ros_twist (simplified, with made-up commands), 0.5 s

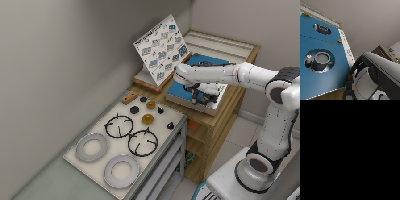R 462 -64 72, 0 0 -100, -27 -96 0, 18, tips 23 39 154, 25 94 156, 9 62 102, -14 58 88, -31 56 80. Base. Camera -77 595 942, 60 -36 -71, -58 -81 -8

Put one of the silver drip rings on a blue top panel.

twist: {linear: {x: 0.002, y: 0.008, z: 0.032}, angular: {x: 0.00, y: 0.00, z: 0.05}}
gripper: {position: 0.017}
thumb: {thumb_x: 0.000, thumb_y: 0.000, thumb_z: 0.000}
index: {index_x: 0.000, index_y: 0.000, index_z: 0.000}
middle: {middle_x: 0.000, middle_y: 0.000, middle_z: 0.000}
ring: {ring_x: 0.000, ring_y: -0.001, ring_z: 0.006}
little: {little_x: -0.001, little_y: -0.001, little_z: 0.005}
cmd_vel: {linear: {x: 0.000, y: 0.000}, angular: {z: 0.000}}
